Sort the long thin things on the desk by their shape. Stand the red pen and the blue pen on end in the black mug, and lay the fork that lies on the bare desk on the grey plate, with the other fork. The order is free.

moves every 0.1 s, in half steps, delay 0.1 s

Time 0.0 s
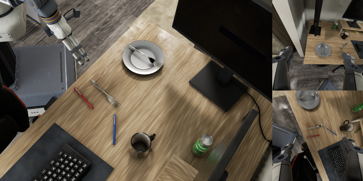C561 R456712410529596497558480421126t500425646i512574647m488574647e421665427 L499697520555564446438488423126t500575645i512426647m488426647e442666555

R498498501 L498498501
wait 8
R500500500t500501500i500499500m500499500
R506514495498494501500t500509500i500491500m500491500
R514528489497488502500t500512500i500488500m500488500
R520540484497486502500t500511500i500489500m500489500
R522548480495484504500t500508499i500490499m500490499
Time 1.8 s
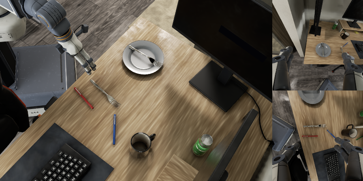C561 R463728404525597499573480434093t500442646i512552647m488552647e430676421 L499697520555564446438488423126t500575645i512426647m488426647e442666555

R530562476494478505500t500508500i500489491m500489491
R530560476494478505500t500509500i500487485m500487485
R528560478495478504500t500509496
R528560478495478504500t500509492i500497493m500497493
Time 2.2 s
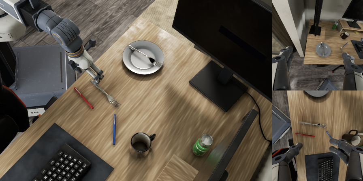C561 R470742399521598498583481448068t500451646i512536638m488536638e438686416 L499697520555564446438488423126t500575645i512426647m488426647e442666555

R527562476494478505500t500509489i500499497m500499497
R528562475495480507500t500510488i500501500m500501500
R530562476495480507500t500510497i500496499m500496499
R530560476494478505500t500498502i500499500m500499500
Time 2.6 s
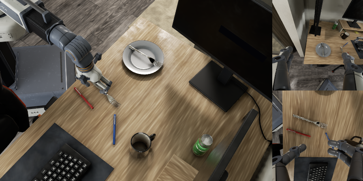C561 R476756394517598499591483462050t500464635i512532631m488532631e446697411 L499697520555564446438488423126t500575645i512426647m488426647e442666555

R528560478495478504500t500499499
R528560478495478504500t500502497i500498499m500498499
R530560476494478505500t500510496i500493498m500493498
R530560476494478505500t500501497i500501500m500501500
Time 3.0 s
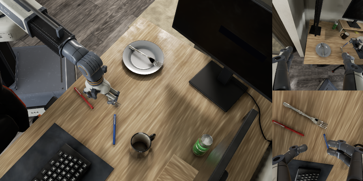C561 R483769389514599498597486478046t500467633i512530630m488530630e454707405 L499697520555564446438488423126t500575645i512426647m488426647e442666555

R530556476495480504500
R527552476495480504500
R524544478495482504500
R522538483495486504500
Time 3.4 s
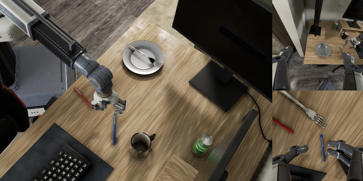C561 R489782383511599496599489494045t500469630i512530630m488530630e463718401 L499697520555564446438488423126t500575645i512426647m488426647e442666555

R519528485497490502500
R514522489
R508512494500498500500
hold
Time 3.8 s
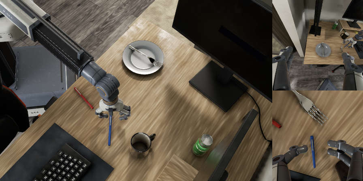C561 R493790380509599495600491502046t500468630i512531630m488531630e468724398 L499697520555564446438488423126t500575645i512426647m488426647e442666555

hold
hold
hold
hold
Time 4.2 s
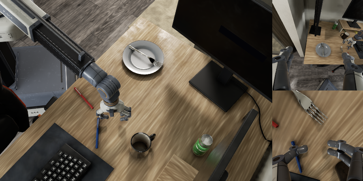C561 R494790379509599495600491503046t500468630i512531630m488531630e469725397 L499697520555564446438488423126t500575645i512426647m488426647e442666555

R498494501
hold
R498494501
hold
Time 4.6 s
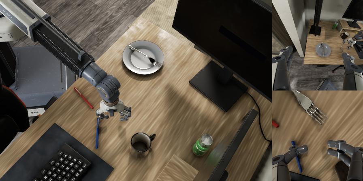C561 R494790380509599495600491503046t500468630i512531630m488531630e468725397 L499697520555564446438488423126t500575645i512426647m488426647e442666555

hold
R487480500
R473464496498500501500
R454466491
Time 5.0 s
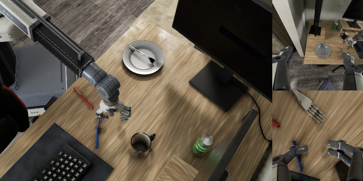C561 R493788379509599495600491503046t500468630i512531630m488531630e468723397 L499697520555564446438488423126t500575645i512426647m488426647e442666555

R439484487
R439508487498502501500
R448526490
R465534495
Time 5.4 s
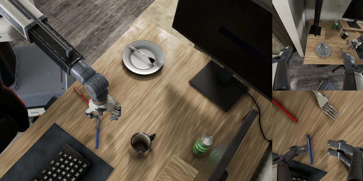C561 R482785377508599494600492502046t500468630i512531630m488531630e458721397 L499697520555564446438488423126t500575645i512426647m488426647e442666555

R479532496
R492520499
hold
hold
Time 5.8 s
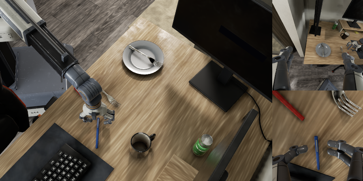C561 R477792376508600494600492502046t500468630i512531630m488531630e454726396 L499697520555564446438488423126t500575645i512426647m488426647e442666555

R498496501
Rt500502500i500496500m500496500
R497502500t500510500i500489500m500489500
R499506498500498503500t500507500
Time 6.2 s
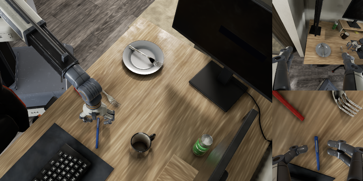C561 R477792376508600494600492502045t500468630i512530630m488530630e454726396 L499697520555564446438488423126t500575645i512426647m488426647e442666555

R498508497i500495500m500495500
R499508498t500502500i500497500m500497500
R497508500
R498510501t500503499
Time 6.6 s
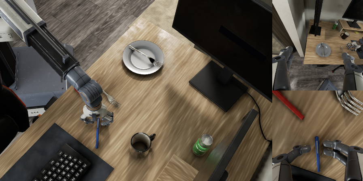C561 R477794375506600494600494503029t500476630i512521630m488521630e454728395 L499697520555564446438488423126t500575645i512426647m488426647e442666555

R498510501t500500499i500498500m500498500
R498508501i500500501m500500501
R498508501t500501500i500499500m500499500
R498496501t500502501i500501500m500501500
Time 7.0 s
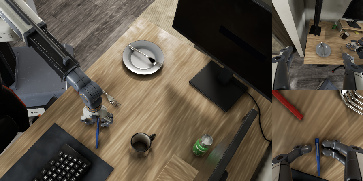C561 R477797375506600494600494503025t500477629i512519631m488519631e454730395 L499697520555564446438488423126t500575645i512426647m488426647e442666555

hold
hold
hold
hold
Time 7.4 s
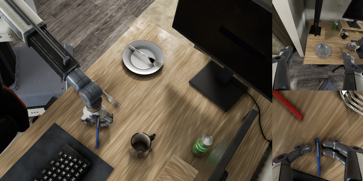C561 R477797375506600494600494503024t500479629i512520631m488520631e454730395 L499697520555564446438488423126t500575645i512426647m488426647e442666555

hold
Rt500502500i500498500m500498500
Rt500505500i500495500m500495500
Rm500495500
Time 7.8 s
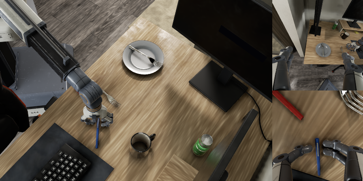C561 R477797375506600494600494503024t500479629i512520631m488520631e454730395 L499697520555564446438488423126t500575645i512426647m488426647e442666555

Rt500504500i500495500m500495500
Rt500503500i500495500m500495500
Ri500495500m500495500
Rt500503500i500495500m500495500
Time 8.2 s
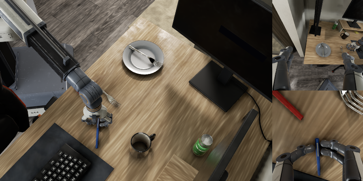C561 R477797375506600494600494503012t500485630i512514631m488514631e454730395 L499697520555564446438488423126t500575645i512426647m488426647e442666555

Rt500503500i500495500m500495500
Rt500504500i500495500m500495500
Rt500500499i500499499m500499499
Rt500502498i500498498m500498498
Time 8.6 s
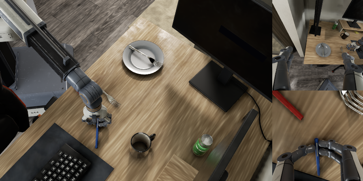C561 R477797375506600494600494503006t500487630i512509631m488509631e454730395 L499697520555564446438488423126t500575645i512426647m488426647e442666555

Rt500504496i500497497m500497497
Rt500505497
R501486502502500499500i500496498m500496498
R503468500503502498500t500505498
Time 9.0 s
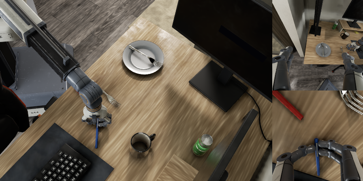C561 R477797375506600494600494503005t500487629i512509630m488509630e454730395 L499697520555564446438488423126t500575645i512426647m488426647e442666555

R510456500506508495500
R518452501511514488500
R529446498516520485500
R535442495519526482500
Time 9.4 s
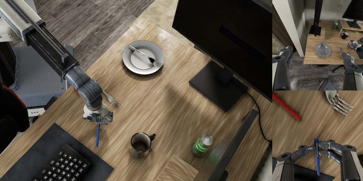C561 R479789375511599498599489497005t500487629i512509630m488509630e454724393 L499697520555564446438488423126t500575645i512426647m488426647e442666555

R541438493521528481500
R542436492522526480500
R544438491522526480500
R544438488522528480500
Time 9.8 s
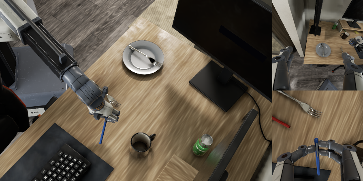C561 R488777374524596510595479476005t500487629i512509630m488509630e455715386 L499697520555564446438488423126t500575645i512426647m488426647e442666555

R543440486521528481500
R543440484521526481500
R543442484521526478500
R541444480521528478500
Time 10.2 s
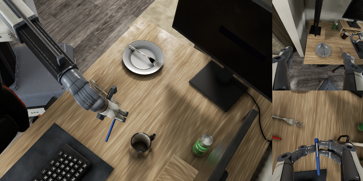C561 R498764372540590518584472454005t500487629i512509630m488509630e456708379 L499697520555564446438488423126t500575645i512426647m488426647e442666555

R541446480522528480500
R541446480521526481500
R539448479519526479500
R537450476521528478500
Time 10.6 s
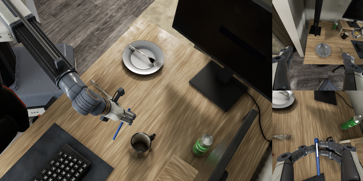C561 R508753367556580522568470434005t500487629i512509630m488509630e457704373 L499697520555564446438488423126t500575645i512426647m488426647e442666555

R538456474522528480500
R538460474521526481500
R538466474519526479500
R536470474521528478500
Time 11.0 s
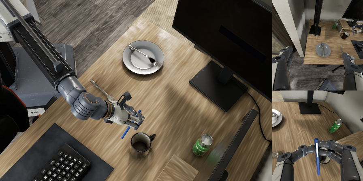C561 R517743362571567521549473417005t500487629i512509630m488509630e457702368 L499697520555564446438488423126t500575645i512426647m488426647e442666555

R534478473522528480500
R534484473521528481500
R532492472519528479500
R527498473519528479500
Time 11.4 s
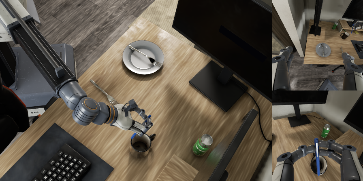C561 R525739355583554514528482406005t500487629i512509630m488509630e458705366 L499697520555564446438488423126t500575645i512426647m488426647e442666555

R521504475521526481500
R518506478519524482500
R513508482514520486500
R510506487511516488500
